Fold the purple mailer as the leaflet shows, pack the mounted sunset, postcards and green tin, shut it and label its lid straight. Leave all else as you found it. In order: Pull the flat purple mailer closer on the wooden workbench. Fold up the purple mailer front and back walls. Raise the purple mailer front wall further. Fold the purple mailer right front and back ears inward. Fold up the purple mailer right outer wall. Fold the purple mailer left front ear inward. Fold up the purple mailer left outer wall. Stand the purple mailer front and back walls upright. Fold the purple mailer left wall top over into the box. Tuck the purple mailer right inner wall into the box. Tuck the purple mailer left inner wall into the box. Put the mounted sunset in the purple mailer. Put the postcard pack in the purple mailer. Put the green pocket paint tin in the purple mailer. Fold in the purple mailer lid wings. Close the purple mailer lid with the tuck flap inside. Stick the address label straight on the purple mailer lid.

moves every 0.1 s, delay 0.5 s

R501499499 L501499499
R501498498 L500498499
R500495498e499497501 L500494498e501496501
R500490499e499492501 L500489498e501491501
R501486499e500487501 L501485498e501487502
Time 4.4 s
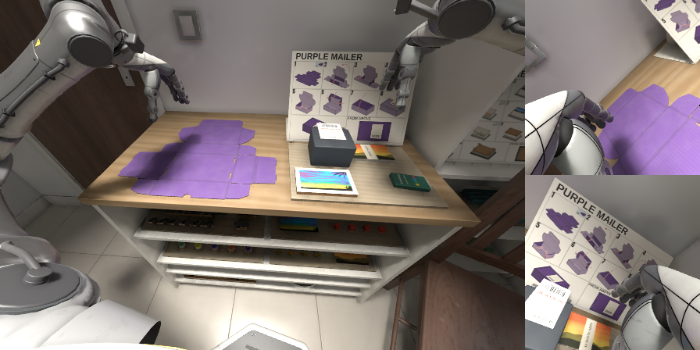C543 R578540366500600500529500596104t509490633i525612635m507613635r489613631e630524283 L440553376500600500471500404104t509510633i525388635m506387635r489387631e370551312 E517543

R501482498e500483501 L501482499e501484502
R501478498e499481501 L501478499e502481502
R501476498e498481502 L500476498e502480503
R500476499e498481502 L500476498e502480503
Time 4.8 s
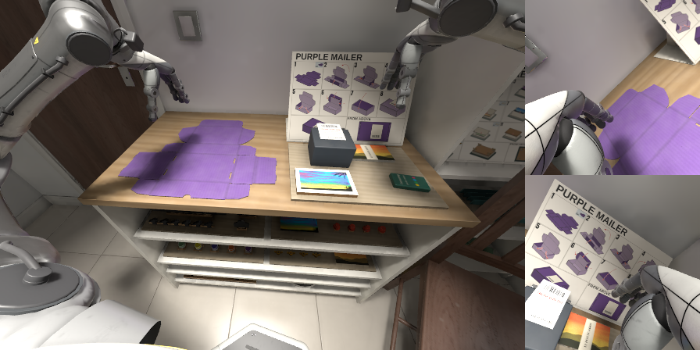C543 R578539365500600500529500596104t509490633i525612635m507613635r489613631e630524283 L440552376500600500471500404104t509510633i525388635m506387635r489387631e370551312 E517543

R500479499e499481502 L501478499e502481502
R501479499e499480501 L501478499e502480502
R501480498e500482501 L501480498e501481502
R501479498e500482501 L501480498e501482501
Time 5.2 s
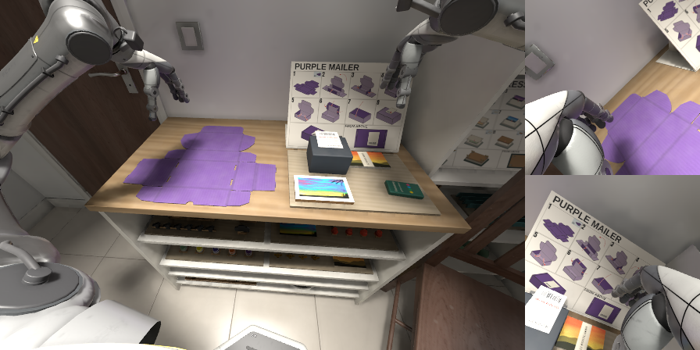C543 R578539365500600500529500596104t509490633i525612635m507613635r489613631e630524283 L440551376500600500471500404104t509510633i525388635m506387635r489387631e370552313 E517543

R500478499e499480501 L501478499e501481502
R501481499e499482501 L500480499e501482502
R501483498e500484501 L500482498e501484501
R501480498e500482501 L501480498e501482502
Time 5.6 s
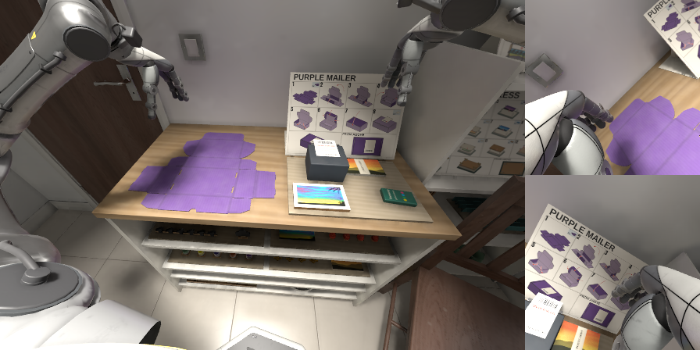C543 R578538366500600500529500596104t509490633i525612635m507613635r489613631e630524283 L440550376500600500471500404104t509510633i525388635m506387635r489387631e370551313 E517543

R501478498e499480501 L501478498e501480502
R501480498e499482502 L501479498e501482502
R500479499e499482502 L500479499e502481502
R500480499e499481502 L500479499e501481502
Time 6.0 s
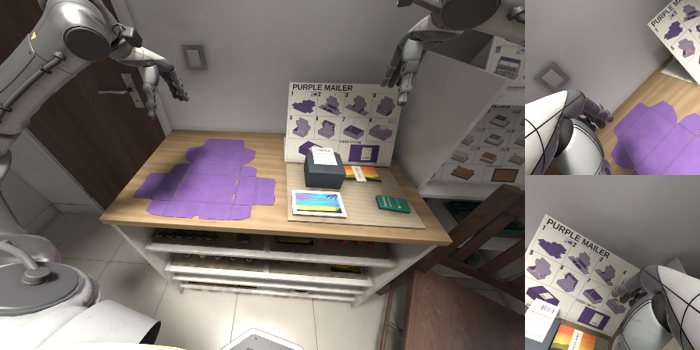C543 R578538366500600500529500596104t509490633i525612635m507613635r489613631e630524283 L440551376500600500471500404104t509510633i525388635m506387635r489387631e370551313 E517543

R501479498e500480501 L501479498e501481502
R501478498e500480501 L501478498e501480502
R501477498e499479501 L501476498e501478502
R501480499e499481501 L501479498e501480502
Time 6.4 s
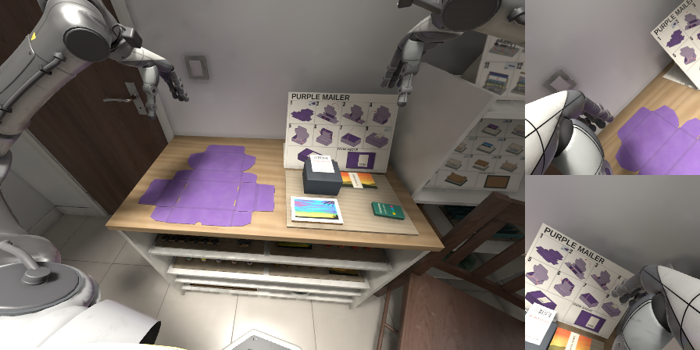C543 R578538365500600500529500596104t509490633i525612635m507613635r489613631e630524283 L440551376500600500471500404104t509510633i525388635m506387635r489387631e370552313 E517543

R501480499e499482501 L500480499e502483502
R500481499e499483502 L500481499e502483502
R500480498e500482502 L501480498e501482502
R501478498e500480501 L501478498e501480502
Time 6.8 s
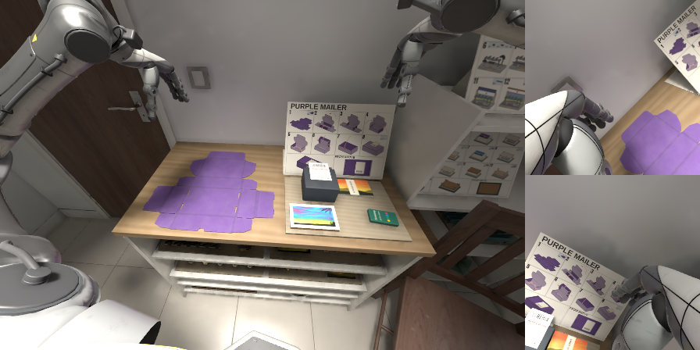C543 R578538365500600500529500596104t509490633i525612635m507613635r489613631e630524283 L440551376500600500471500404104t509510633i525388635m506387635r489387631e370552313 E517543

R502477498e499479501 L501476498e502479502
R501479498e499481501 L501478498e502480502
R501482498e500483501 L500482498e501483502
R500486498e501485501 L500486499e500486500
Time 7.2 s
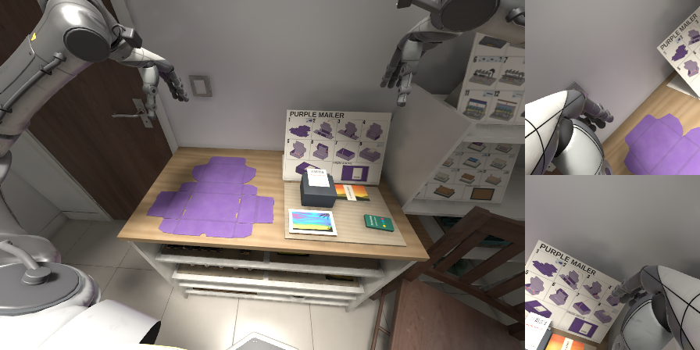C543 R578538366500600500529500596104t509490633i525612635m507613635r489613631e630524283 L440551376500600500471500404104t509510633i525388635m506387635r489387631e370552312 E517543

R500491498e500492502 L501491499e501491501
Re500498501
hold
hold
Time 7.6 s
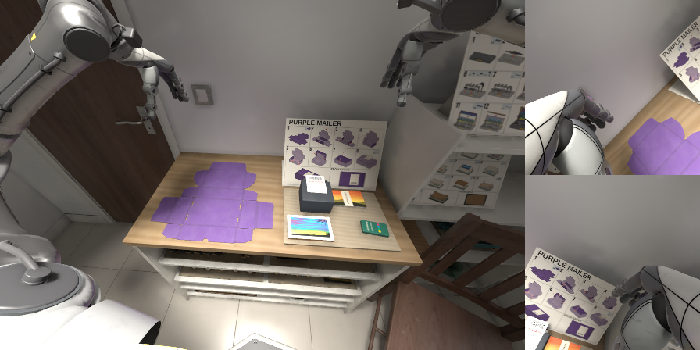C543 R578538365500600500529500596104t509490633i525612635m507613635r489613631e630524283 L440551376500600500471500404104t509510633i525388635m506387635r489387631e370551313 E517543

hold
hold
B499502501
B494509505
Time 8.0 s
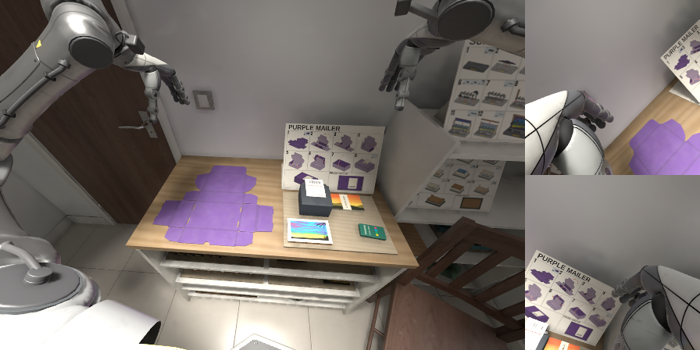C543 R578540365500600500529500596104t509490633i525612635m507613635r489613631e630524283 L440553376500600500471500404104t509510633i525388635m506387635r489387631e369552312 E517543

B487520511
B480530517
B474539523
B469545527
B466550529
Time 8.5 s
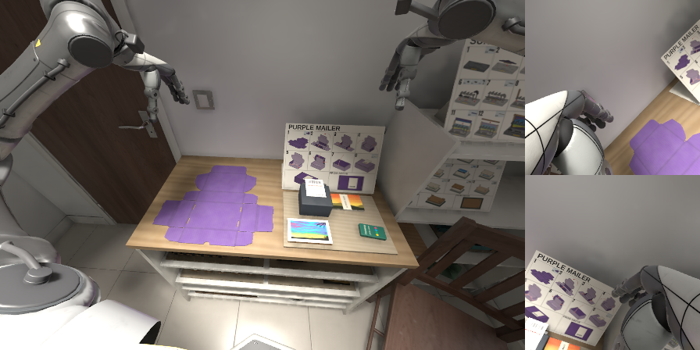C543 R578540365500600500529500596104t509490633i525612635m507613635r489613631e630524283 L440553376500600500471500404104t509510633i525388635m506387635r489387631e369552312 E517543

B465552530
B466551530
B468547528
B471543525
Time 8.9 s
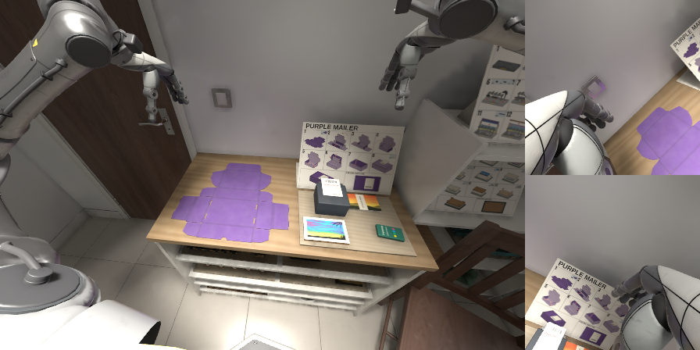C543 R577540365500600500529500596104t509490633i525612635m507613635r489613631e629524282 L439552376500600500471500404104t509510633i525388635m506387635r489387631e367551311 E517543

B476536521
L503498498 B482526516
B489516509
hold
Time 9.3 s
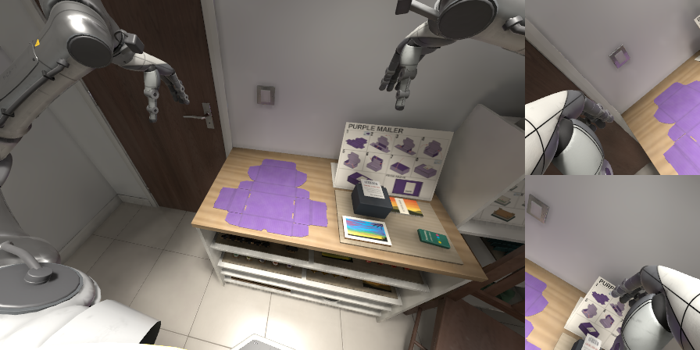C543 R578540365500600500529500596104t509490633i525612635m507613635r489613631e631524283 L440553376500600500471500404104t509510633i525388635m506387635r489387631e370551312 E517543

hold
R504500500
hold
hold
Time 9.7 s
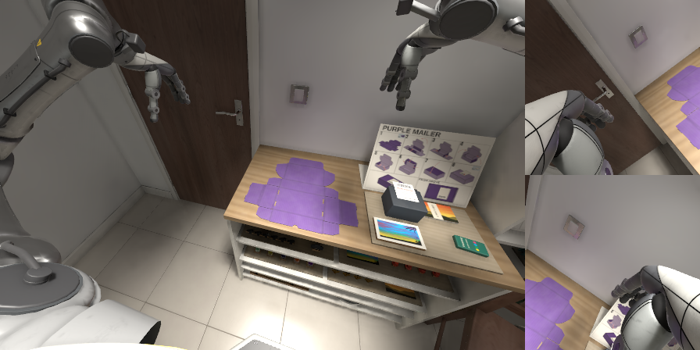C543 R579539365501600500529500596104t509490633i525612635m507613635r489613631e633524283 L441553376501600500471500404104t509510633i525388635m506387635r489387631e372551313 E517543

hold
hold
hold
hold
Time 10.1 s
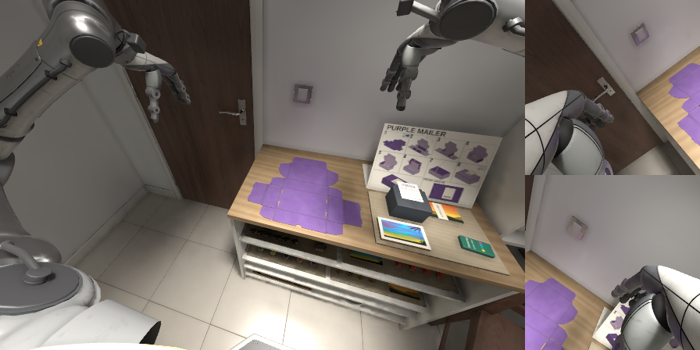C543 R579540366500600500530500596104t509490633i525612635m507613635r489613631e630524282 L440553376500600500471500404104t509510633i525388635m506387635r489387631e369551312 E517543

hold
E496502
E478510
E452520
